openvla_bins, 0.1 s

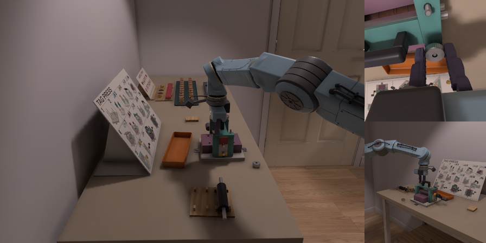R 117 21 944, 2 92 40, 2 40 -92, 24. Base. Camera 529, -3 -91 -41

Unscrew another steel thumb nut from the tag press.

127 128 128 127 90 112 0 128 128 128
